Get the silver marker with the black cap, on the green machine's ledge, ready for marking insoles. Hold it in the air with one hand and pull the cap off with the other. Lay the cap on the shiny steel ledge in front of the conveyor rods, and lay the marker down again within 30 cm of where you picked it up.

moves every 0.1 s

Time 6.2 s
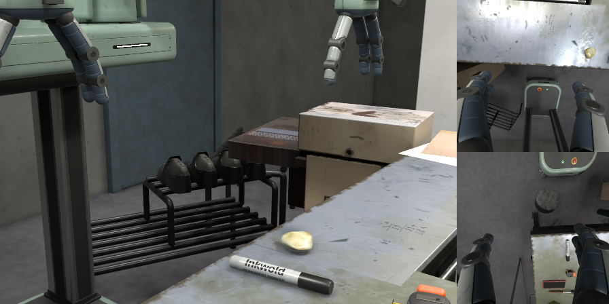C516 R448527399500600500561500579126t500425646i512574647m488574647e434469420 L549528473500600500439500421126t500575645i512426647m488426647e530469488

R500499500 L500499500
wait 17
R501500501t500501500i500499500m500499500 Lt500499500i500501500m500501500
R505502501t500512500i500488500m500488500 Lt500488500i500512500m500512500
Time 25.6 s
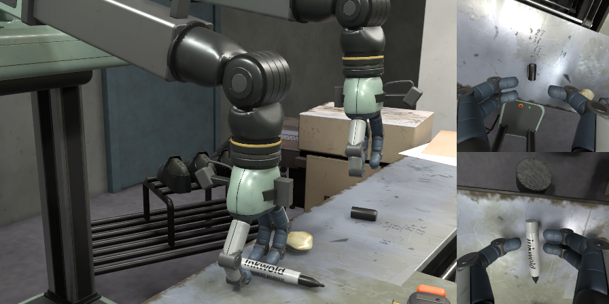C516 R508583404500600500549500587030t500475628i512522630m488522630e488516419 L551564450506600494459497409043t500531629i512471630m488471630e529498472

R500493500t500497501i500512500m500512500 L484462513
R500486500t500500504i500498500m500497500 L488472510
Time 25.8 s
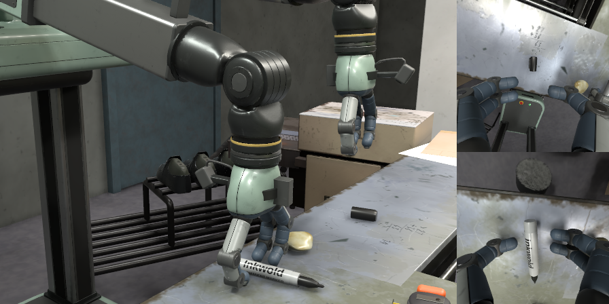C516 R508583404500600500549500587048t500469629i512534630m488534630e488516419 L548555453506600494459497409043t500531629i512471630m488471630e526492474

R500473500t500509500i500486497m500486497 L492484506
R499460501t500518495i500478494m500479494
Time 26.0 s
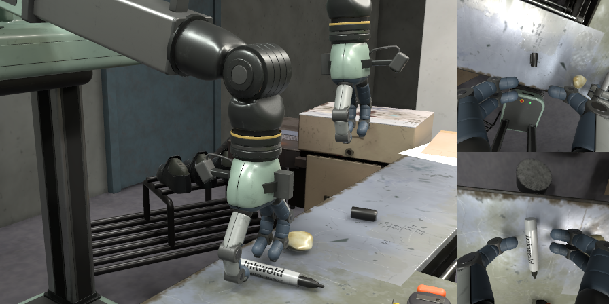C516 R508581404500600500549500587046t500469631i512532630m488532630e488513419 L546552454506600494459497409043t500531629i512471630m488471630e525489475

R496448504t500502498i500500501m500500501
R491442507t500493500
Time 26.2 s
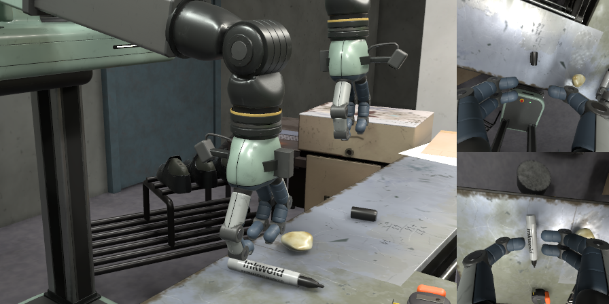C516 R508572405500600500549500587022t500480628i512519627m488520627e488507419 L546551454506600494459497409043t500531629i512471630m488471630e524488475

R486443511
R483450514
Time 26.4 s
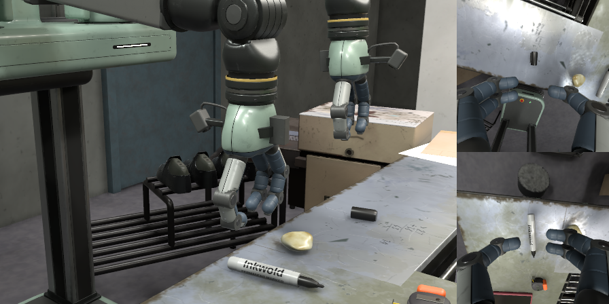C516 R506563406500600500549500587038t500472629i512528630m488528630e486498421 L546551454506600494459497409043t500531629i512471630m488471630e524488475

R484461513
R488473510
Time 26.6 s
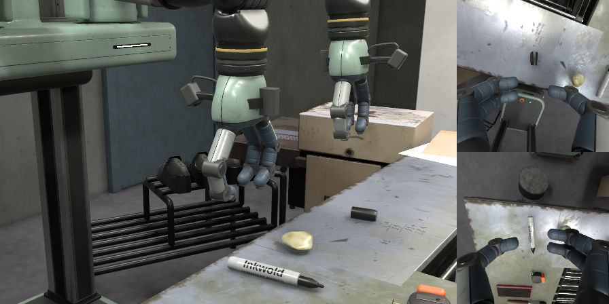C516 R504557408500600500549500587040t500471629i512529630m488529630e483492423 L546551454506600494459497409043t500531629i512471630m488471630e524488475

R492484506
hold
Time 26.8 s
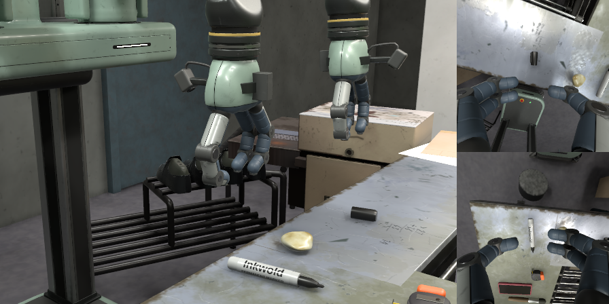C516 R501553409500600500549500587041t500470629i512529630m488529630e481490424 L546551454506600494459497409043t500531629i512471630m488471630e524488475

hold
R500498501
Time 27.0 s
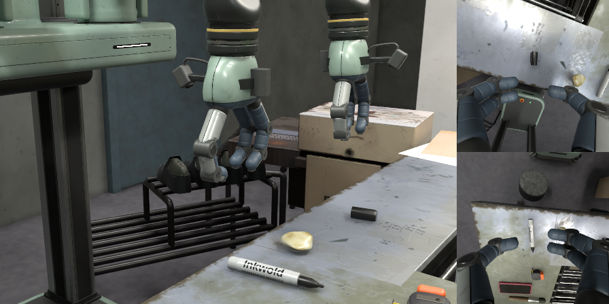C516 R501552410500600500549500587041t500470629i512529630m488529630e481489425 L546551454506600494459497409043t500531629i512471630m488471630e524488475

hold
hold
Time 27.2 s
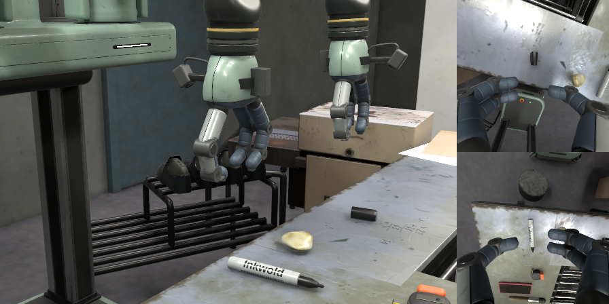C516 R501552410500600500549500587041t500470629i512529630m488529630e481489425 L546551454506600494459497409043t500531629i512471630m488471630e524488475

hold
hold
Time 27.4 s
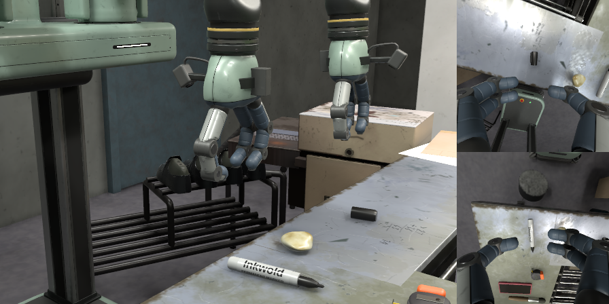C516 R501552410500600500549500587041t500470629i512529630m488529630e481489425 L546551454506600494459497409043t500531629i512471630m488471630e524488475

hold
hold
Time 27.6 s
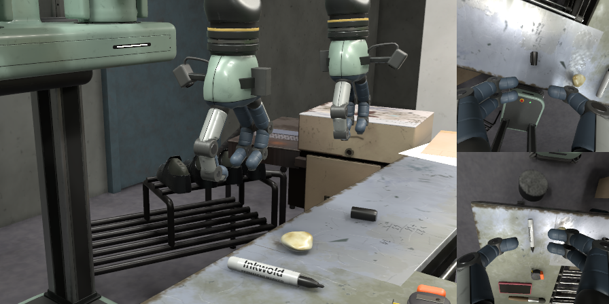C516 R501552410500600500549500587041t500470629i512529630m488529630e481489425 L546551454506600494459497409043t500531629i512471630m488471630e524488475

done
